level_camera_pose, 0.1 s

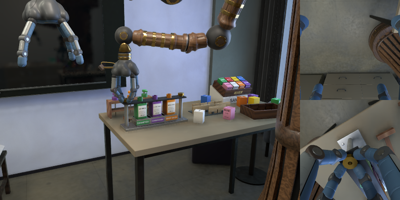R -114 270 1140, 0 100 0, 76 0 65, 27, tips 0 -23 178, 23 0 179, -1 24 179, -23 -1 179. L -317 59 807, 0 100 0, 34 0 94, 195, tips 0 110 179, 110 0 179, 0 -110 179, -110 0 179. Base. Camera 418, 0 24 97, 100 0 0
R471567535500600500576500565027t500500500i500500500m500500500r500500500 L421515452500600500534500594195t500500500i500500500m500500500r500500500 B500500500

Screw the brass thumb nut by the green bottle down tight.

R471567535500600500577500564029t500499500i502500499m501501500r500500499
